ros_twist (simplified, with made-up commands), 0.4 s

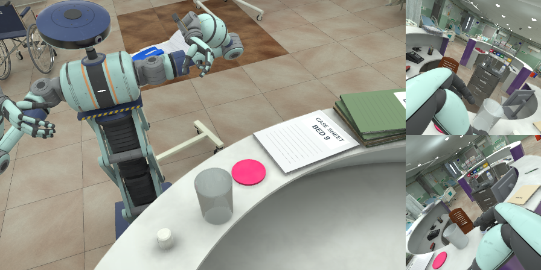R 468 -102 1426, -11 90 -41, 99 10 -4, 96, tips 15 -12 123, 21 106 124, 4 106 125, -13 107 122. L 398 358 1428, 66 -53 -53, -65 -76 -5, 33, tips 16 -13 125, 16 -77 125, 6 -44 74, -10 -41 66. Camera 1394 244 2011, -76 8 -65, 21 97 -12

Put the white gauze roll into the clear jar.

right_twist: {linear: {x: 0.000, y: 0.000, z: 0.000}, angular: {x: 0.00, y: 0.00, z: 0.00}}
right_gripper: {position: 0.096}
right_thumb: {thumb_x: 0.000, thumb_y: 0.000, thumb_z: 0.000}
right_index: {index_x: 0.000, index_y: 0.000, index_z: 0.000}
right_middle: {middle_x: 0.000, middle_y: 0.000, middle_z: 0.000}
right_ring: {ring_x: 0.000, ring_y: 0.000, ring_z: 0.000}
left_twist: {linear: {x: 0.192, y: -0.094, z: -0.090}, angular: {x: 0.18, y: 0.17, z: 0.06}}
left_gripper: {position: 0.039}
left_thumb: {thumb_x: -0.001, thumb_y: -0.003, thumb_z: 0.000}
left_index: {index_x: -0.001, index_y: -0.005, index_z: 0.001}
left_middle: {middle_x: 0.000, middle_y: 0.000, middle_z: 0.000}
left_ring: {ring_x: 0.000, ring_y: 0.000, ring_z: 0.000}
